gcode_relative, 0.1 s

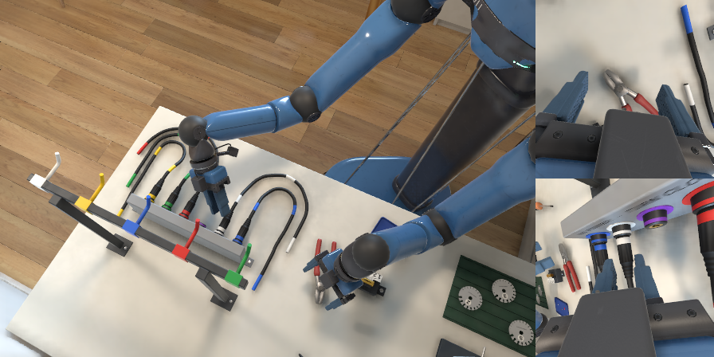R 669 -120 888, 13 68 -72, 48 -68 -55, 27. L 544 179 876, 40 -3 -91, -1 -100 4, 94. Camera 721 246 1890, -19 -35 -92, -87 50 -1

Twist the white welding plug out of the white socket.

T1 G91 G1 X1.3 Y6.7 Z-7.2 A1.4 B0.9 C-0.3 S26.9
